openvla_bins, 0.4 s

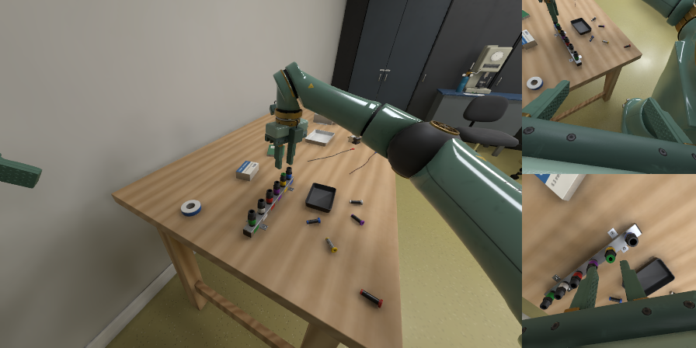R 68 -35 549, -1 84 55, 82 -31 48, 33. L -212 35 134, 71 37 59, 33 57 -75, 110. Camera 1185, 0 -84 -55

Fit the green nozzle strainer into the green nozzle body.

129 138 137 128 126 128 69 128 128 128 128 128 128 255
